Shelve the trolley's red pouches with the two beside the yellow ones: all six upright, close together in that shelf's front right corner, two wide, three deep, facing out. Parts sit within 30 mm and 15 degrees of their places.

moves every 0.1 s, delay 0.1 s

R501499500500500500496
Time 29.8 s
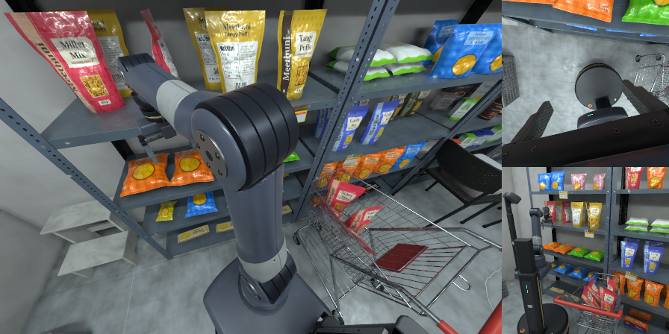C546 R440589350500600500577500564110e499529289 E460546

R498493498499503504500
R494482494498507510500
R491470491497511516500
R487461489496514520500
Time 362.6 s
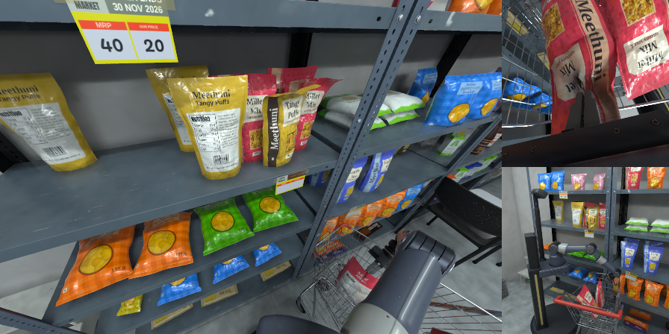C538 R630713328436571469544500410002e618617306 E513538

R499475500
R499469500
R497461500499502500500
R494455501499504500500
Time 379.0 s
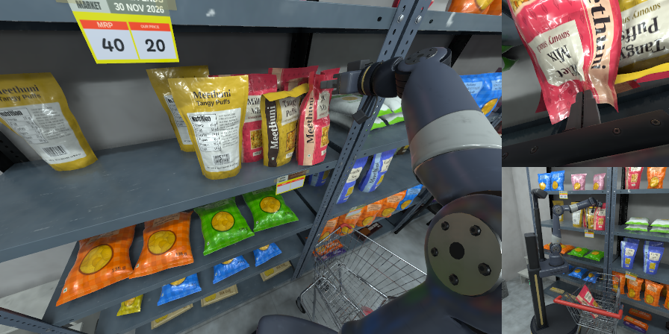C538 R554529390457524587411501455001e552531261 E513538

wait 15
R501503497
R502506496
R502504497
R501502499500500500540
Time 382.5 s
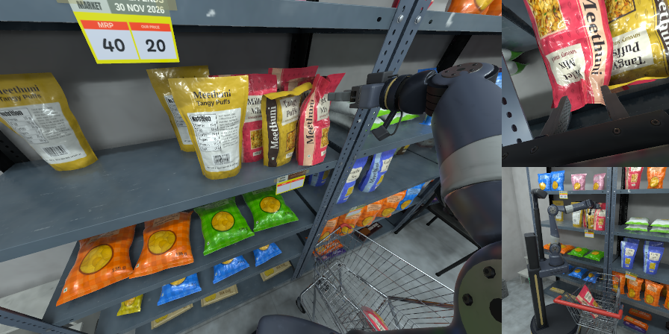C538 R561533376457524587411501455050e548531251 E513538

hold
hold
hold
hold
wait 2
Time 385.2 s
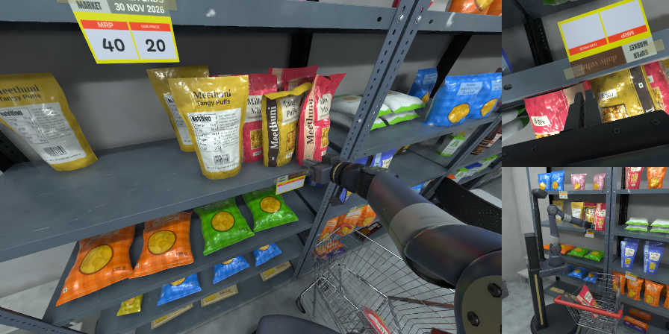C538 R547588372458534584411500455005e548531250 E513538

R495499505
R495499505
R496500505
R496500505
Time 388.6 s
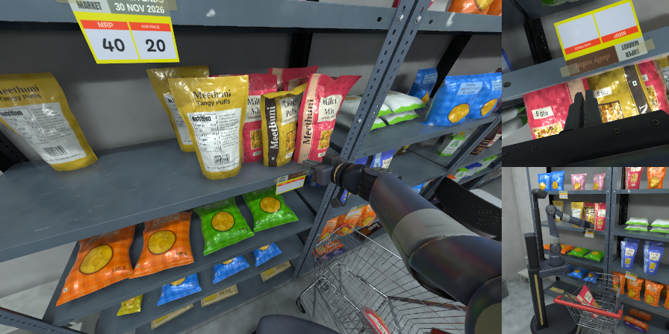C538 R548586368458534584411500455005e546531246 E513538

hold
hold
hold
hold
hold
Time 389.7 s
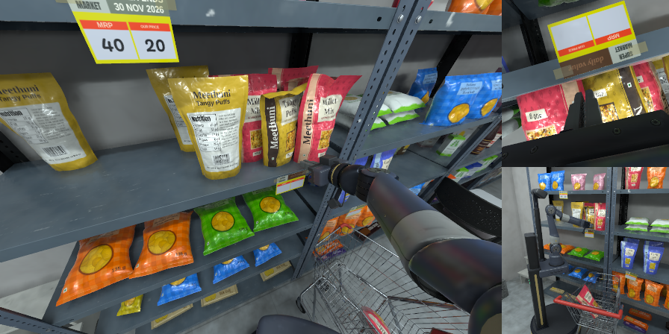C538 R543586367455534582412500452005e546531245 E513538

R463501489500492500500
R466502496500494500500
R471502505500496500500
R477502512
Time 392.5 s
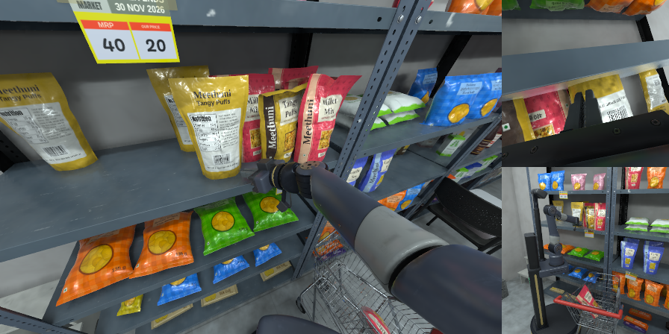C538 R493588355429541558437500423005e548531243 E513538

R490500509
R493500507
R496499505
R496499504
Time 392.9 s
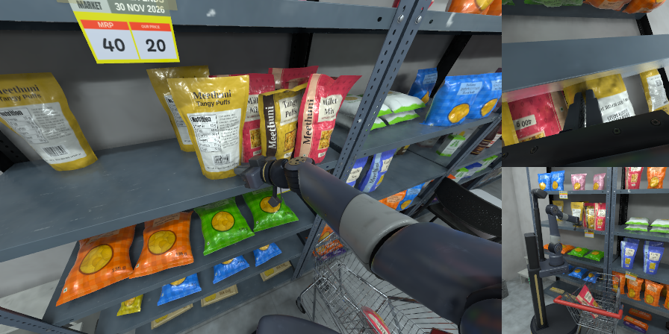C538 R488588359429541557437500422006e548531248 E513538

R496500505500500500497
R495500505
R495499505500500500505
R496499505500500500506
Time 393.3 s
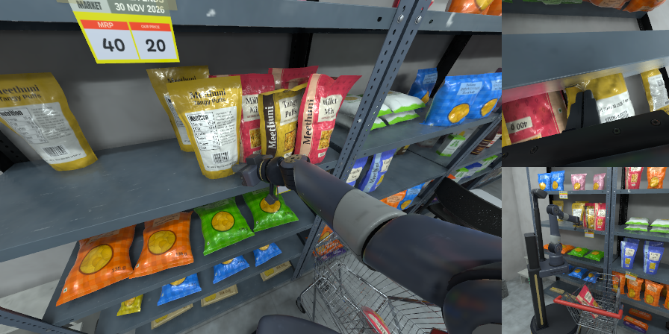C538 R486588360429541557437500422001e547531251 E513538

R496500504
R498500502
R501499500
R508498493
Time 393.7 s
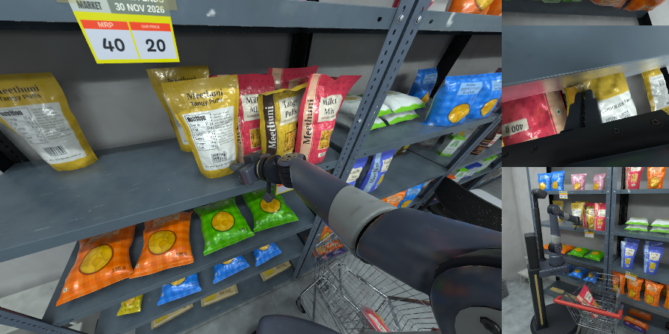C538 R485588362429541557437500422004e547531253 E513538

R516497486
R520497482
R520497481
R520496482
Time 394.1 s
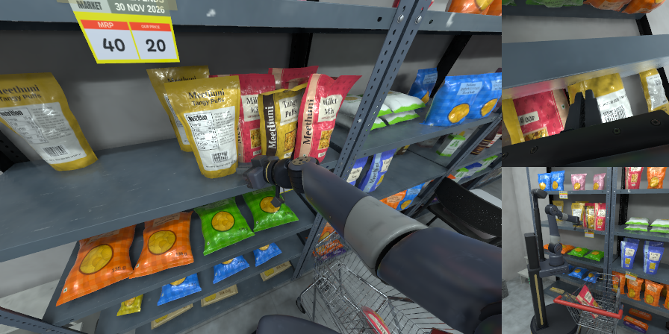C538 R492587356429541557437500422004e548531247 E513538

R520496483
R519497484
R517498486
R510499491
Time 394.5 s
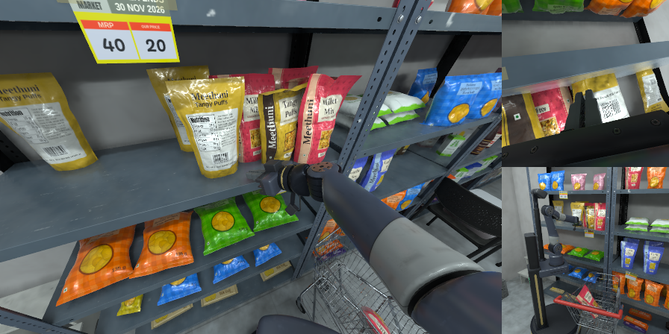C538 R500585349429541557437500422004e549531237 E513538

hold
hold
hold
R501499500
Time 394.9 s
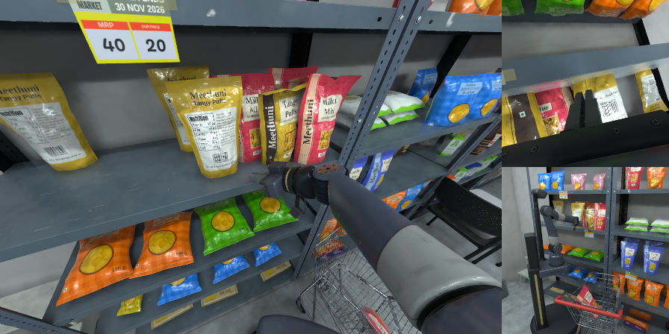C538 R501585348429541557437500422004e548532235 E513538

hold
hold
hold
hold
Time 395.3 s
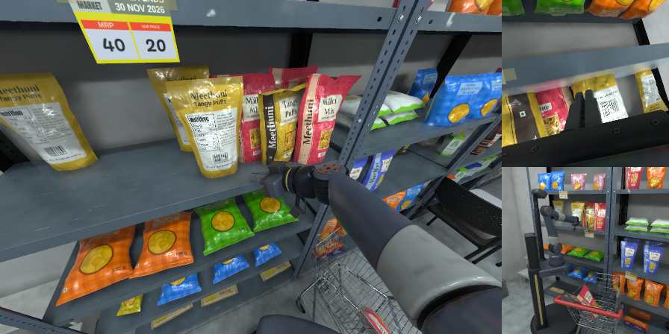C538 R501585348429541557437500422004e548532235 E513538

hold
hold
hold
hold
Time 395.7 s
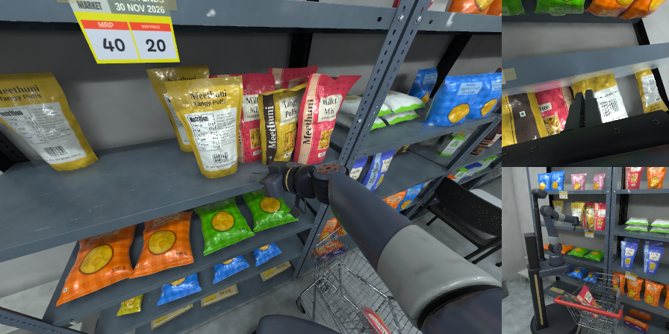C538 R501585348429541557437500422004e548532235 E513538

hold
hold
R514498489500500500516
R529498477500500500540
R541504470499498499540
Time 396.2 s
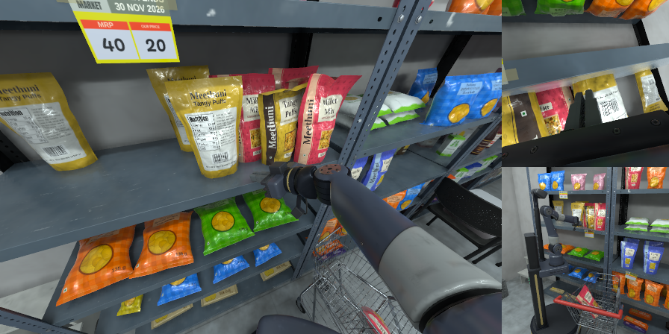C538 R506585345429541557437500422012e547533229 E513538

R547514471498495497540
R550526476497493495540
R551535481496491495540
R550540485496489495540
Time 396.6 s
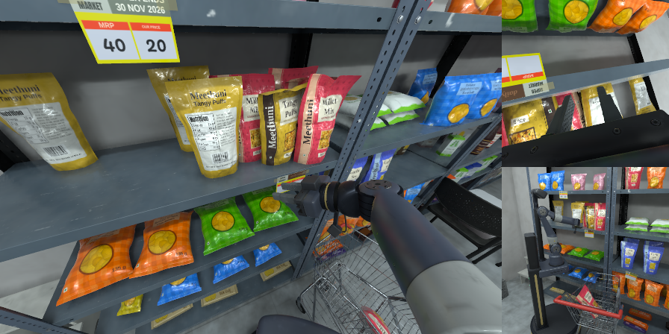C538 R526592334427546551443501418048e541532234 E513538

R549541486496488495536
R550542485497488495500
R549541485497488495500
R549542485497488496500
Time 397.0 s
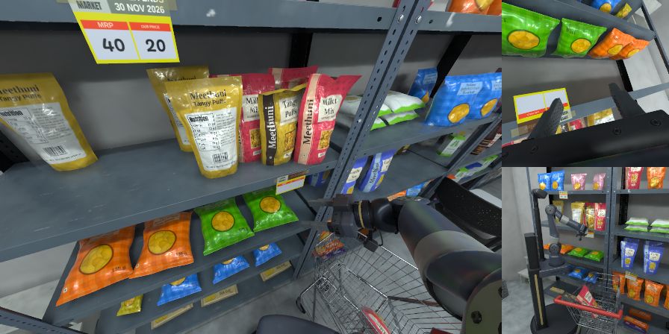C538 R548610328423553536458501409084e552531255 E513538

R548542484498488497500
R549542483499488497500
R548541483499488496500
R548542483499488496500
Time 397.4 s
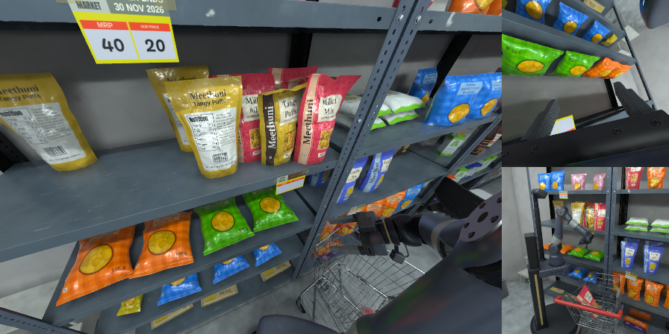C538 R566626322421556523473501404088e567535267 E513538

R548542483499488497500
R548542482499488497500
R548543481499488497500
R548543481500488497500
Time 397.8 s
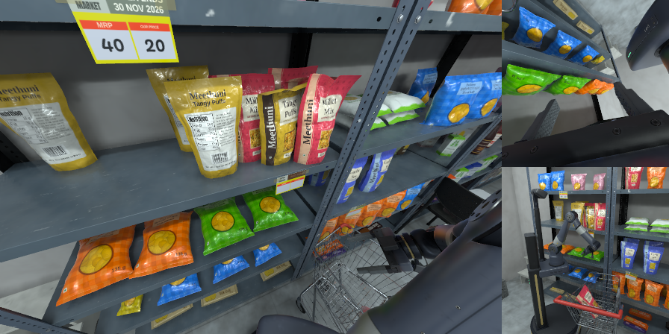C538 R587644315420560508490501400088e588545278 E513538

R548543481500488496500
R547542481500488496500
R547543480500488497500
R546543480500488497500
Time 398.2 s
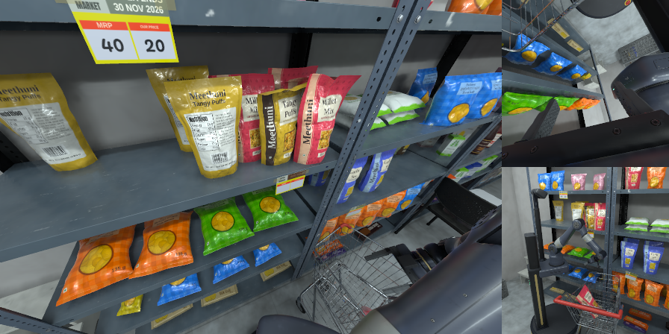C538 R608662308423563495508501400088e606561283 E513538

R546543480500488496500
R547544479500488496500
R547544479501487496500
R545543480501488496500
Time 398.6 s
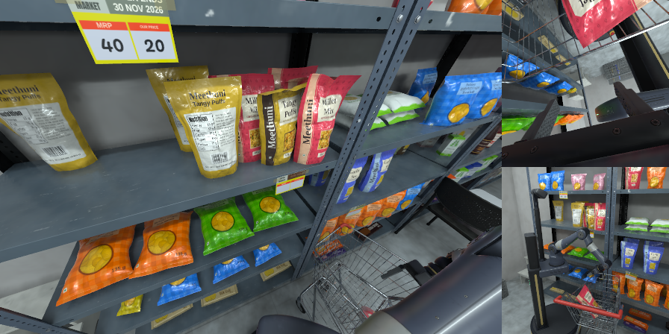C538 R631683298428566480527501404088e622585285 E513538

R541540481500489496500
R533532484500491497500
R524524488501493497500
R513513493
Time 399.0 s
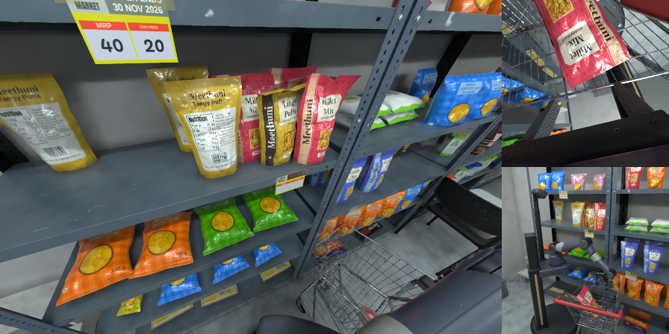C538 R648699292434569471541501409088e629602284 E513538

R504504497500498499500
hold
hold
hold
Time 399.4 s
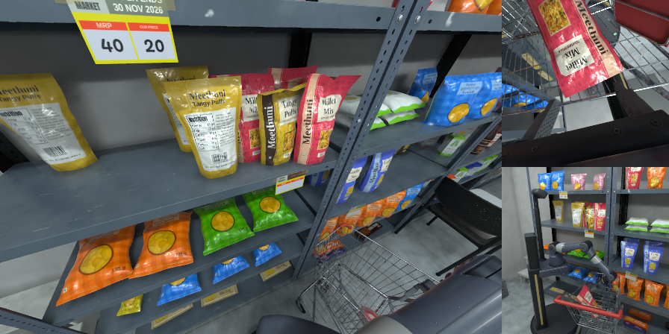C538 R650701290436570469544500410088e629603284 E513538

hold
R498499500
hold
hold
hold
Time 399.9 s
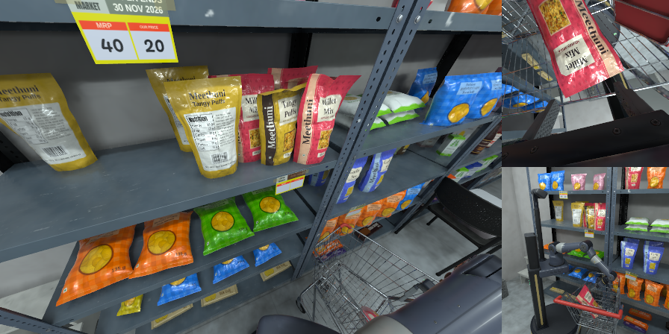C538 R650701291436570469544500410088e629603284 E513538

R493515498505500502506
R487532496510499504500
R483539494510499504500
R481540493509499503500
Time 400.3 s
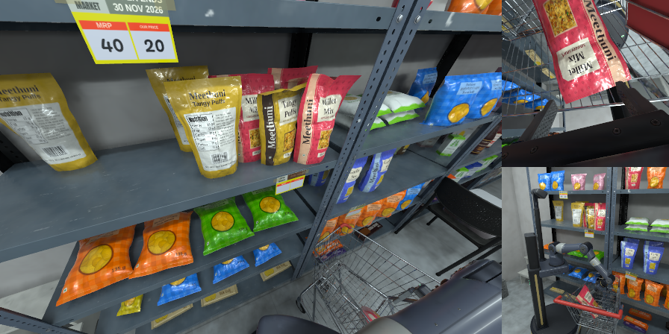C538 R645712289433570476544512411094e631609282 E513538

R479540491
R479538490502500500500
R479532491
R481525492
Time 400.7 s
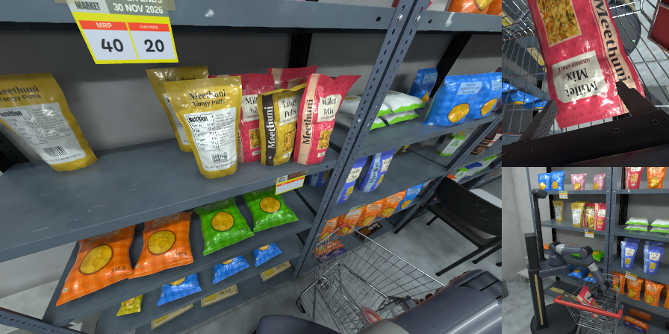C538 R637727285432570479544517412094e632615281 E513538

R483519492
R485514493
R485513494
R486511494
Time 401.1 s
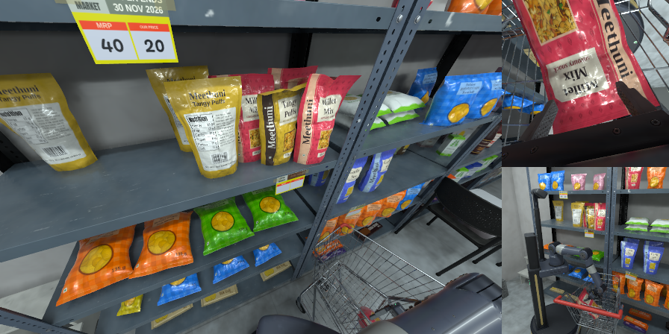C538 R630735282432570479544517412094e632619280 E513538

R492506496
hold
hold
hold
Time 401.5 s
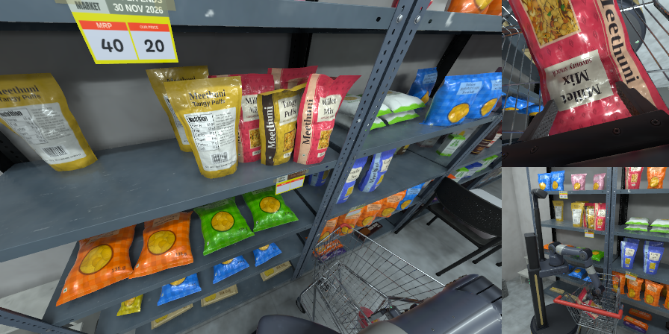C538 R628737281432570479544517412094e633620280 E513538

hold
hold
hold
R498501499
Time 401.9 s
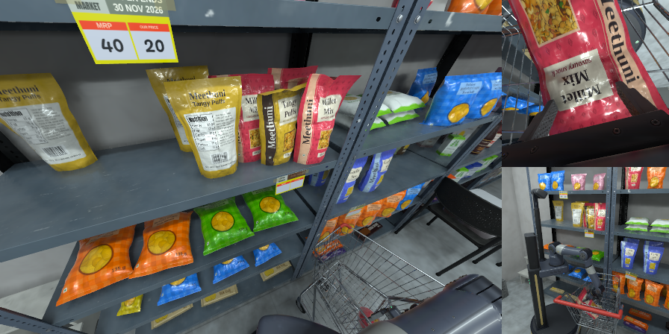C538 R628737281432570479544517412094e633620280 E513538

R496502499
R495503498
R496503498
R496504498
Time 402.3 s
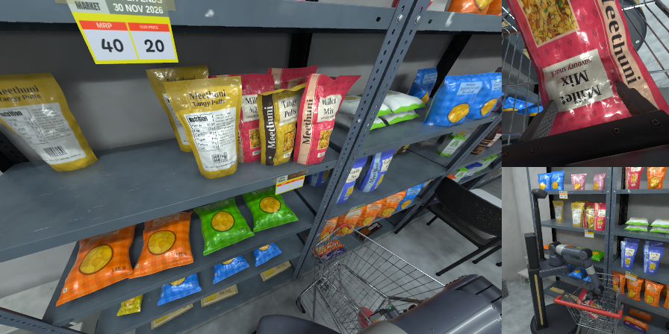C538 R626739280432570479544517412094e633620280 E513538

R495504498
R494503498
R494503497
R495504497
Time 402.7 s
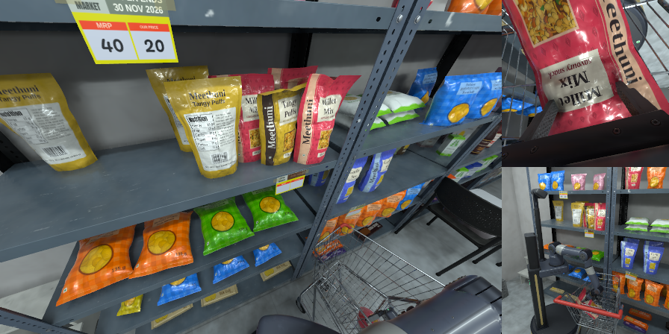C538 R625740279432570479544517412094e633621280 E513538

R494504497
R500498500
hold
hold
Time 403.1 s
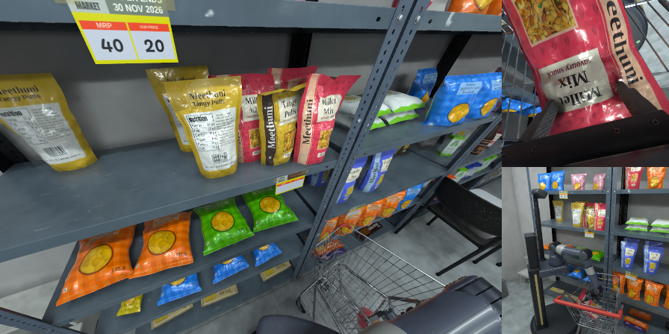C538 R625740279432570479544517412094e633621280 E513538

R499500500
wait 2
R499500500500500500490
R499500500500500500490
R499500500500500500490
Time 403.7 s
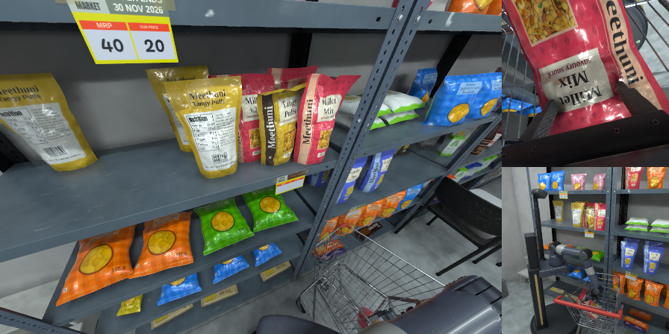C538 R625740279432570479544517412094e633621280 E513538

R500499500500500500490
R500499500500500500490
R499500499500500500490
R499500499500500500490
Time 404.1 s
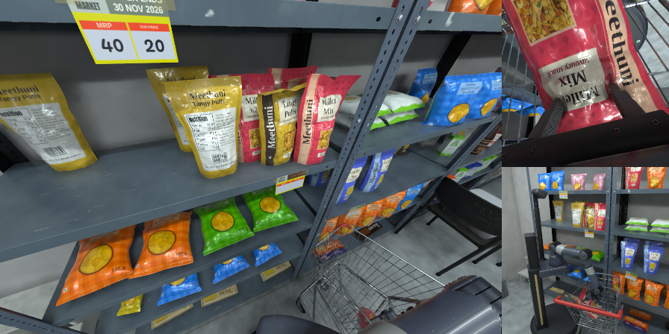C538 R625740279432570479544517412075e633621280 E513538

R499500500500500500490
R499500500500500500490
R499500500500500500490
R499499500500500500490
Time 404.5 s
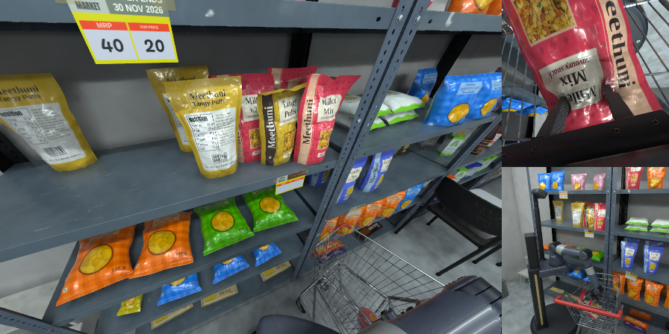C538 R625740279432570479544517412053e633622280 E513538

R499499500500500500490
R499500499500500500490
R499500499500500500490
R499500499500500500490
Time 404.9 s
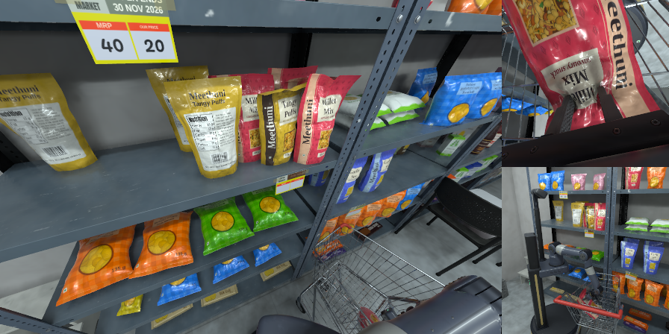C538 R625740279432570479544517412040e633621280 E513538

R499500500500500500490
R499500500500500500490
R498499500500500500490
R498499499500500500490
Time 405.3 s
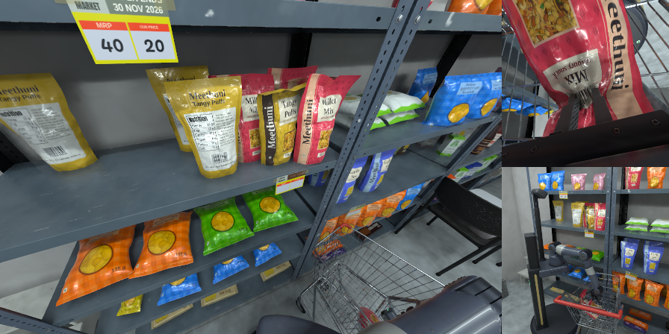C538 R625740279432570479544517412023e633622280 E513538

R498500499500500500492
R499500499500500500493
hold
hold
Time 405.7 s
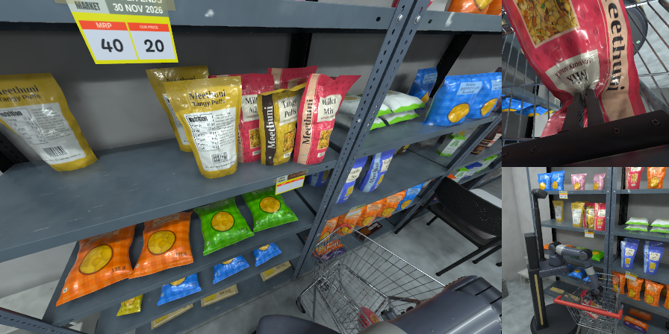C538 R625740279432570479545517412009e633621280 E513538

hold
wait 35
R498500500500500500497
hold
R498499499
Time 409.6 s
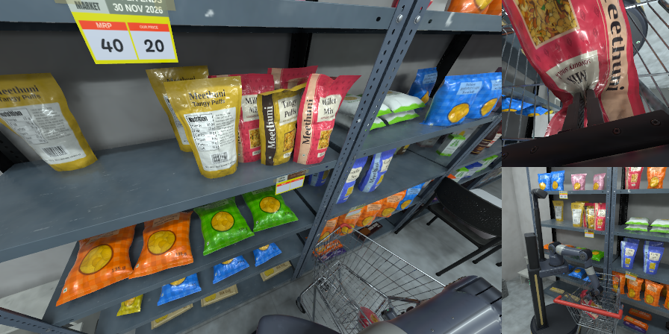C538 R625740279432570479545517412008e633621280 E513538

hold
hold
R499500499499500500497
hold
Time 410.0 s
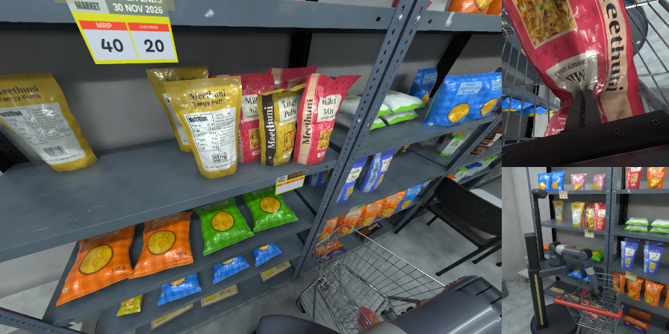C538 R625740279432570479545517412004e633621280 E513538

hold
hold
hold
hold
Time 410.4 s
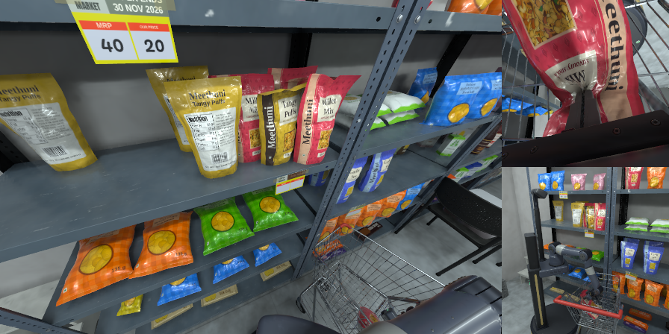C538 R625740279432570479545517412002e633621280 E513538

hold
R498500500
hold
R498499500
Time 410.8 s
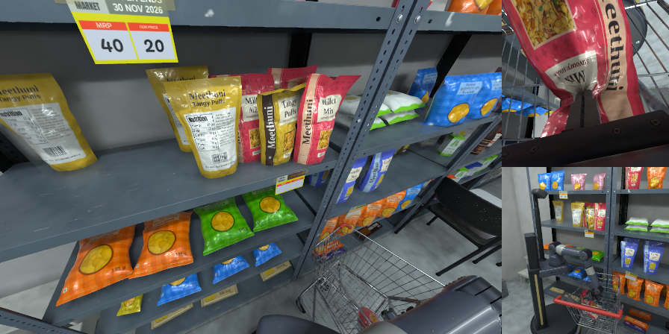C538 R625740279432570479545517412002e633621280 E513538

R499498500
R500497500
R503495501
R506493503
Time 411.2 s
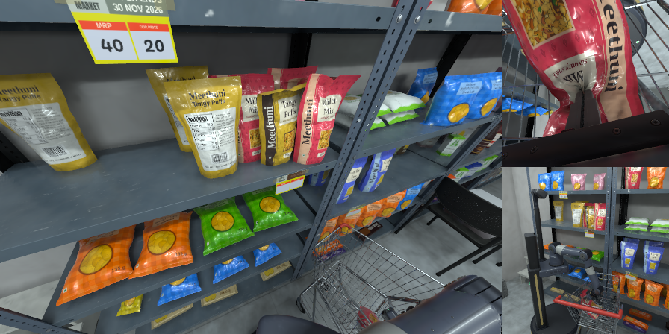C538 R625740280432570479545517412002e633621280 E513538

R509491504
R512489506
R515487507
R517485508
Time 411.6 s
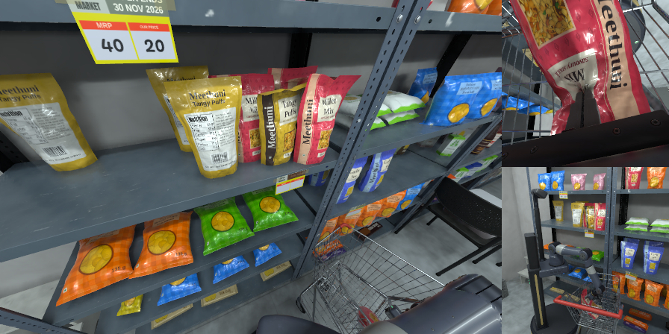C538 R629736281432570479545517412001e633620280 E513538

R519484509501500501500
R522484510
R523484510
R523484510
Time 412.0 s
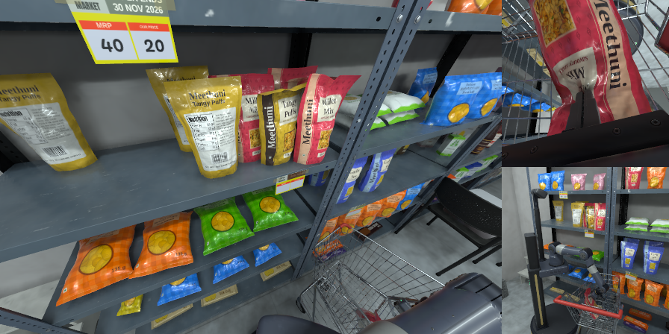C538 R638730286431570479544518412001e632620281 E513538

R521485509
R517486508
R510485505
R505483502
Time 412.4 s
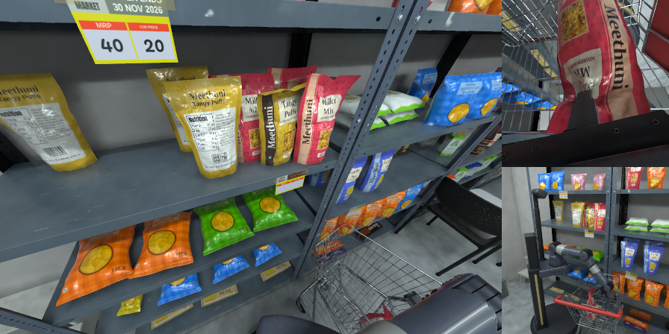C538 R647724290431570479545518412000e632621281 E513538

R502484500
R500487500
R499490500
R499494500
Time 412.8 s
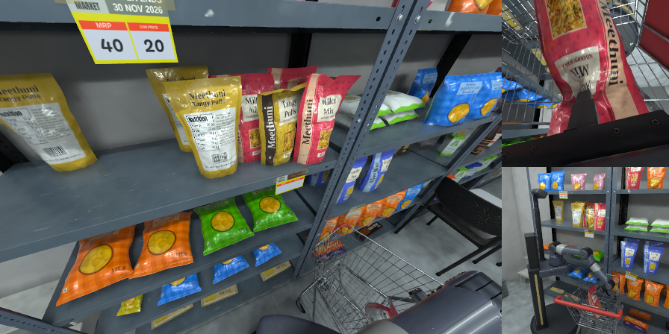C538 R648718291431570479545518412000e632618281 E513538

R499496499
hold
hold
hold
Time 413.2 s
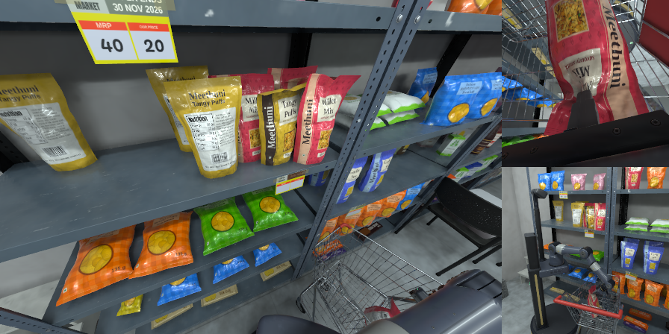C538 R648717291431570479545518412000e632616281 E513538

hold
hold
hold
hold
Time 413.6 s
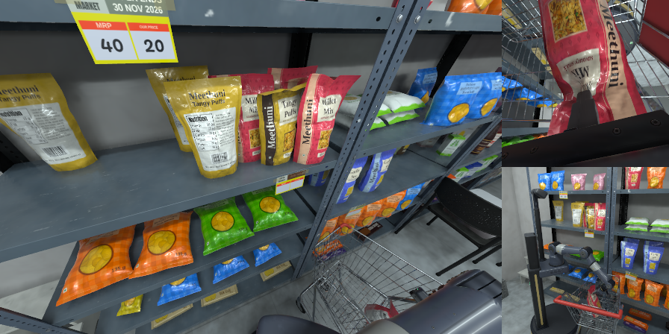C538 R648717291431570479545518412000e632616281 E513538

hold
hold
hold
R499501500
